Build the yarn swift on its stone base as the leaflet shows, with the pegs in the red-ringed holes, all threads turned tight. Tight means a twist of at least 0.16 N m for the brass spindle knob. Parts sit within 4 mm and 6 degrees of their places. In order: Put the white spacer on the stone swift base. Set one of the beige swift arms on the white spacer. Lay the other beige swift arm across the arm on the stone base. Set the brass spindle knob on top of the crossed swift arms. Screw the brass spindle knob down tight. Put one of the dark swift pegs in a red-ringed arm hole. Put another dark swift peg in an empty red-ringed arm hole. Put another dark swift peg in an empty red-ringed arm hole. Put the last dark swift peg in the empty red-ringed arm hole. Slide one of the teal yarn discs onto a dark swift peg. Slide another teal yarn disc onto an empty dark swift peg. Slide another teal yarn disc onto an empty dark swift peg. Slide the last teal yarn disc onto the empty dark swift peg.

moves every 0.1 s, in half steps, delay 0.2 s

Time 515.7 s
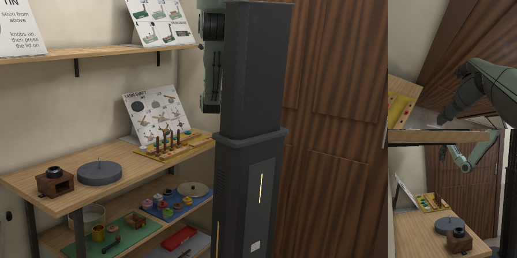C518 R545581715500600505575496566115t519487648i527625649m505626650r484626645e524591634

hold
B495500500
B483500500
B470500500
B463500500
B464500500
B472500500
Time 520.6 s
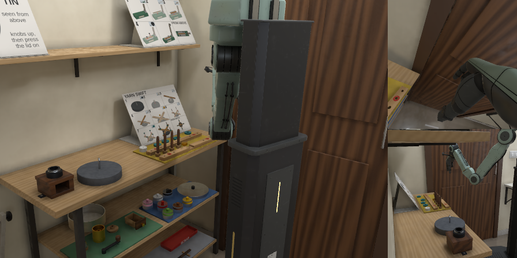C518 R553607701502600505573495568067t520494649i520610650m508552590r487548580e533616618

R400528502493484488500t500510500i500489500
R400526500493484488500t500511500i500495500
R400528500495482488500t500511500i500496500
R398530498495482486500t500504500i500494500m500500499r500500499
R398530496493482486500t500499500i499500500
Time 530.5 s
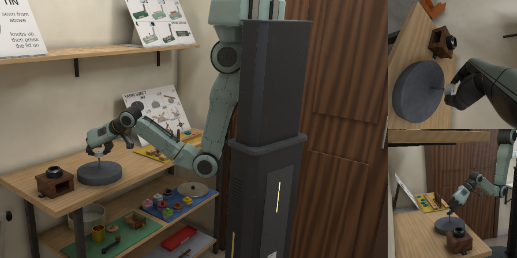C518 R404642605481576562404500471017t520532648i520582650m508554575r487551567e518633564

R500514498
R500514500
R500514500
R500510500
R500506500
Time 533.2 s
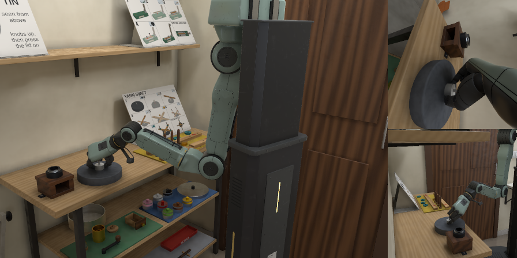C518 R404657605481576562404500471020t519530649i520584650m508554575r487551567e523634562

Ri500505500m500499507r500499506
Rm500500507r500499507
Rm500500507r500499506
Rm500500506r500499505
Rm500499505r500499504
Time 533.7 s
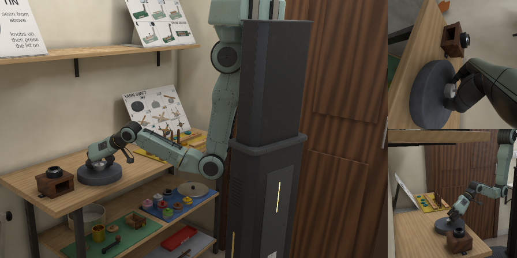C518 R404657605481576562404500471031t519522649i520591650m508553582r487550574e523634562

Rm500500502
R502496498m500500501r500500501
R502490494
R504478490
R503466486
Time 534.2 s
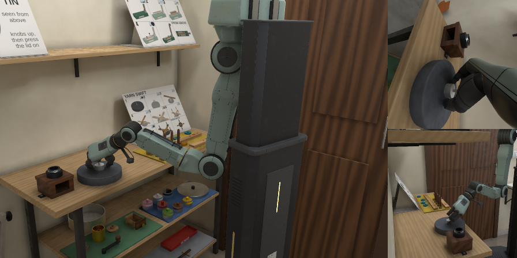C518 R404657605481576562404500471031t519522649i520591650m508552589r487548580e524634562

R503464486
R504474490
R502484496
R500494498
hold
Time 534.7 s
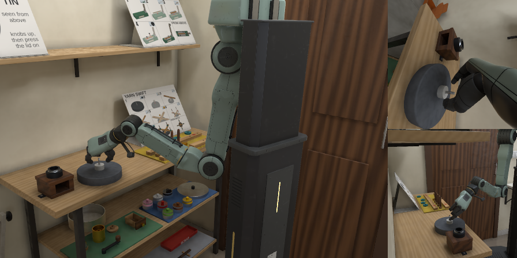C518 R406649602481576562404500471031t519522649i520591650m508552589r487548580e523634562

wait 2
Rt500499500i500501500m500500501
Rt500492502i501510502m499500513
Rt500480502i505521502m498517541
Rt500473499i509527499m499543554
Rt500475497m499567543
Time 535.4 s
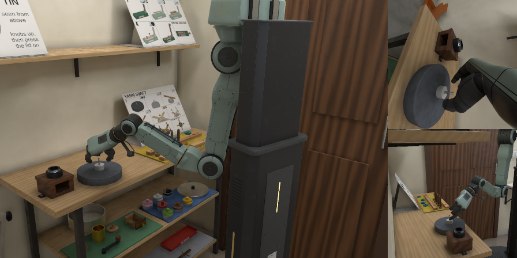C518 R406648602481576562404500471035t519519649i520594651m508552593r487548580e522634562

Ri506513497m502550518
Rm502528502
Rm502513499
hold
Rt500504502i500497501m500498501
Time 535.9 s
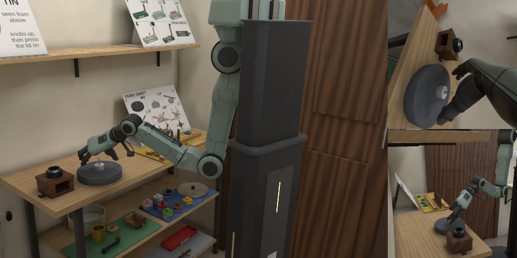C518 R405648602481576562404500471115t519487648i530625649m508620649r487548580e522634562

R500492502498502500500t500508501i500493501m500491500
R502482502496504500500t500510501i500491501m500488500
R510468510494506502500t500510500i500490500m500489500
R521456521492510502500t500511500i500491499m500489500
R538452540490514500500t500511500i500490499m500489500
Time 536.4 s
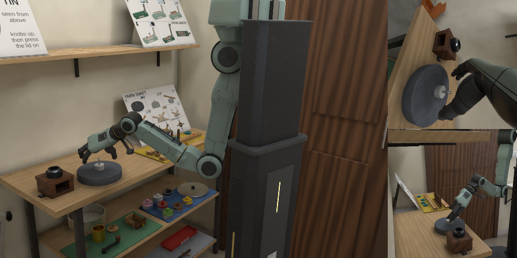C518 R406646602482577561404499473099t519497649i530616650m508614650r487548580e521633563

R554454556490514500500t500511500i500490500m500489500
R563458565490514502500t500511500i500490500m500489500
R567462567488516503500t500511500i500489500m500489500
R569464569488518501500t500510500i500489500m500489500
R569464569488518501500t500509500i500489500m500495500
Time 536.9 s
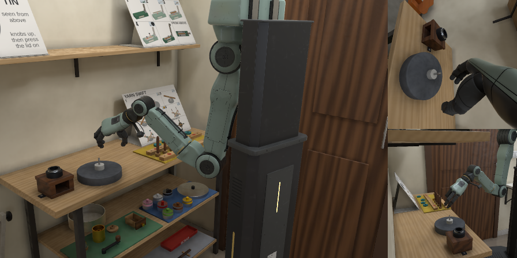C518 R419633615487582555401494485065t519514649i530600650m508597650r487548580e522633565

R567466569488516501500t500502500i500495500m500495500
R569468571490516500500t500502500i500496500
R569472571490518500500t500499500i501500500m500501500
R569476571488518501500t500504500i500498500m500499500r500500499
R571482573488516501500t500502500i500499500r500500501
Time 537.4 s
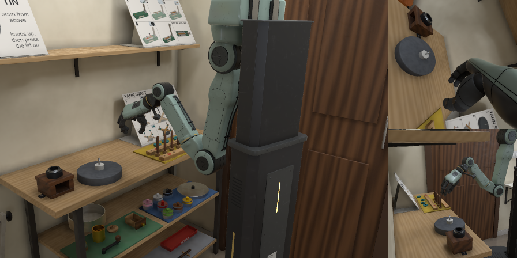C518 R439624634493588547400491501046t519522649i530588650m508587650r487548580e521633570

R571486575488516501500t500502500m500499500r500500501
R573492575488518501500r500500501
R573498573488518501500t500501500
R571504573488518501500r500500499
R571510573488518501500
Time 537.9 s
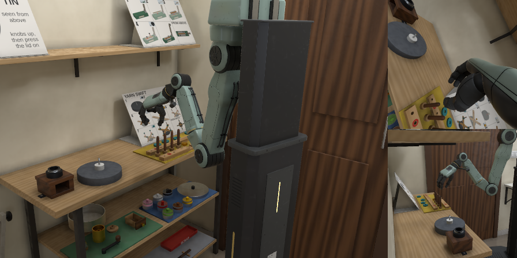C518 R459620654497593536402490518043t519525649i531587650m508587650r487548580e520631581

R571514573488516501500
R571520573488516501500
R571524571488516503500
R569528569490516502500
R569532567490516500500
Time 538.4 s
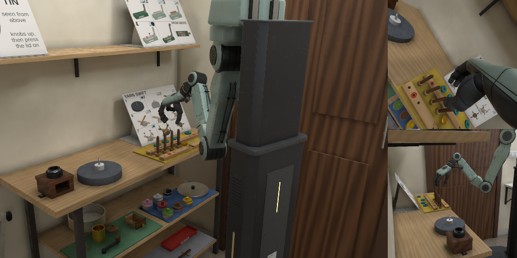C518 R477624672500597525406492532042t520525649i531587650m508587650r487548579e524629592

R569532569490516500500
R567536569490516500500
R565542565490516500500
R561552561490516500500
R554562554488518503500
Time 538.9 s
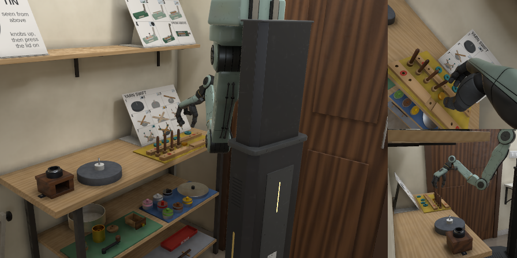C518 R498634693501599513412495548042t520525649i531587650m508587650r487548579e530625602

R540564540490518502500
R523562527492516500500
R511550514494512500500
R502532504496506500500
R498516500
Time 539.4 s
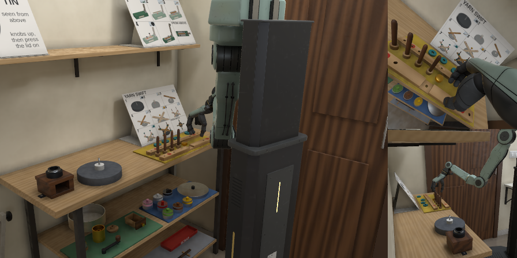C518 R510651704500600501421499561042t519525649i530587650m508587650r487548579e535622608

R498506500
hold
R500500500500502500500
hold
hold
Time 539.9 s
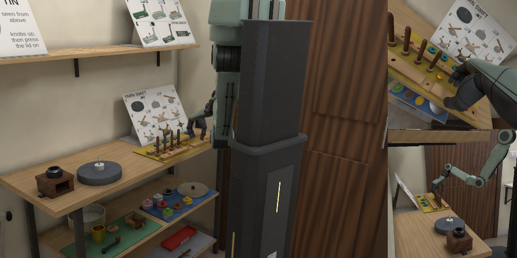C518 R510654704500600500422500563042t519525649i530587650m508587650r487548579e535623607

R500506498
R500514498
R498528498
R498540498
R500538498
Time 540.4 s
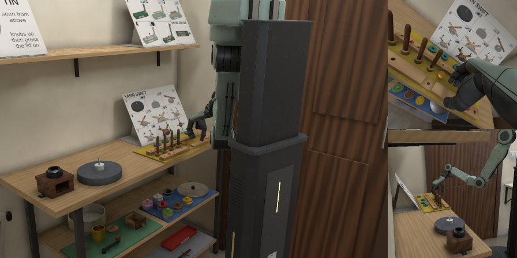C518 R510656704500600500422500563042t519525649i530587650m508587650r487548579e535623607

R500526498
R500512500
hold
R500500500
Rt500503500i500498500m500498500
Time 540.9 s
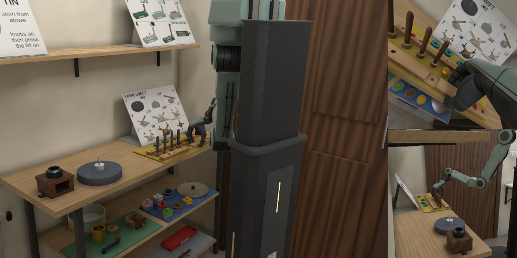C518 R510664704500600500422500563042t519525649i530587650m508587650r487548579e535624605

Rt500505500i500496500m500495500
Rt500505500i500496500
Rt500505500i500496500m500495500
Rt500499500i500496500m500495500
Rt500499500i500496500m500495500
Rt500501500i500501500m500499500
Rt500507499i500500499m500500499
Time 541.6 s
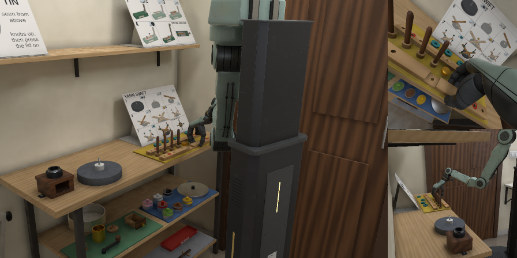C518 R510664704500600500422500563032t520530649i531581650m508581650r487548579e535624605

Rt501512498i500498499m500498499r500500497
Rt501513497i500496499m500496498r500500496
Rt501510497m500495498
Rt501510498i499495499m500494498r500500497
Rr500500497
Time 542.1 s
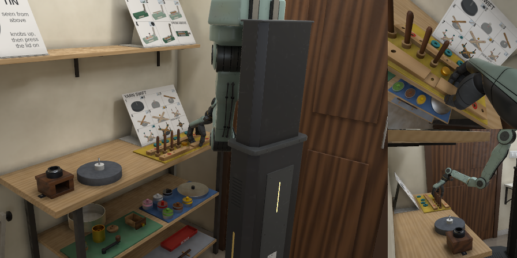C518 R510664704500600500422500563030t520532649i531581649m508581650r487548576e535624605

Rr500500497
Rr500501497
R502498502r500501497
R506498506
R511500514r500501497
R515500519
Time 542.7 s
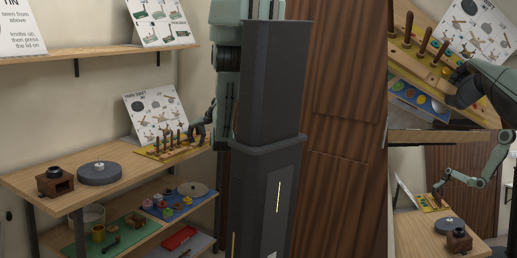C518 R510664704500600500422500563030t520532649i530580649m509580650r487549572e535624605

R519498523
R517498519r500502499
R513500513t500507499i500497500m499497499r500501499
Rt500502500i500499500m500499500r500499500
Rt500499500i500501500m500501500
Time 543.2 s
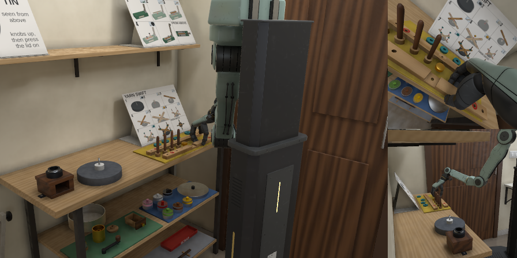C518 R514664709500600500422500563030t520532649i530580649m509580650r487551568e536621609

Rr500499501
R500500500t500499500i500501500m500501500
Rt500499500i500501500m500501500
Rt500496500i500504500m500504500
hold
Rt500497500m500503500r500499504
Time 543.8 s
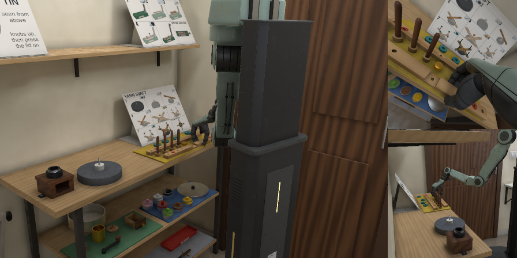C518 R515664710500600500423500563034t520529649i531583650m508582650r487550569e536621610

Rr500499507
R498500498m500501500r500499507
R496498494r500499506
R491496488i500501500r500500504
R483494481r500500503
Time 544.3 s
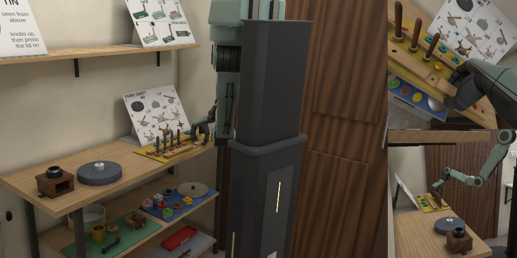C518 R514664709500600500422500563041t520526649i531586650m509586650r487549576e536621610

R481492477
R485492481
R489496488
hold
hold
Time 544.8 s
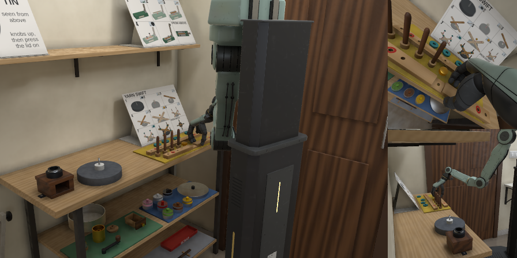C518 R511662705500600500423500563042t520526649i531587650m509587650r487548579e535623606

R500502500
R498506500500502500500
R498508500
R500508500
hold
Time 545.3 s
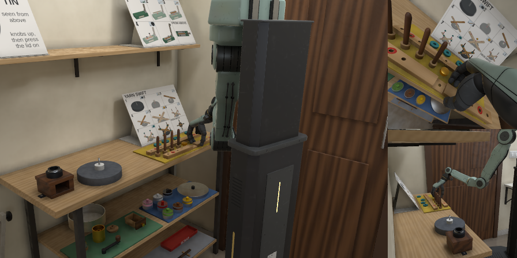C518 R510663704500600500423500564042t520526649i531587650m509587650r487548579e535624605

hold
Rt500503500i500499500m500498500
Rt500506500i500496500m500495500
Rt500506500m500495500
Rt500505500i500496500m500495500
Rt500500499i500496500m500495500
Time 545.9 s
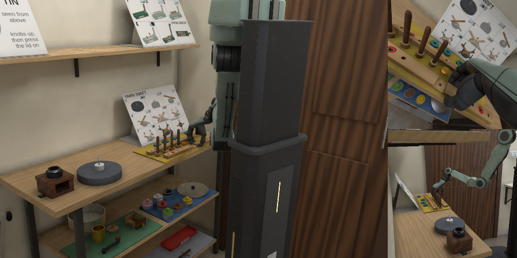C518 R510664704500600500423500564037t520528649i531585650m509584650r487548579e535624605

Ri500496500m500499499
Rt500502499i500501500m500499499
Rt501516497i499496499m499494498r500500499
Rt502529492i499490497m499488496r500500496
Rt503536487i498483495m499483493
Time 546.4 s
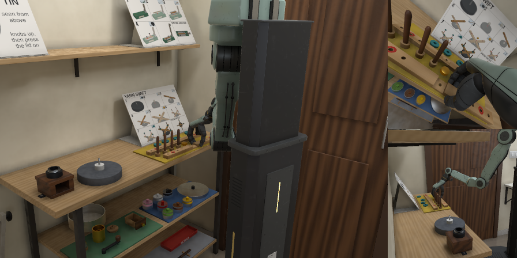C518 R510664704500600500423500564032t520530648i531581650m509581650r487548579e535624605

Rt503534488m499482493r500500496
Rr500500497
Rr500500497
Rr500501497
hold
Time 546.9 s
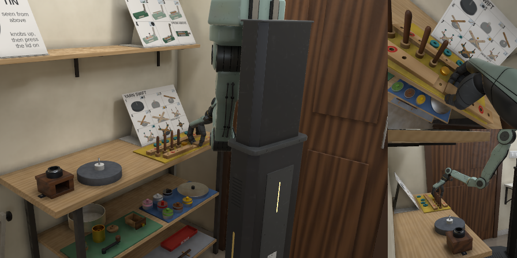C518 R510664704500600500423500564028t520533648i530580650m508580650r487549574e535624605

R500498500r500501497
R500490500
R500476500r500501497
R500458500
R500442500
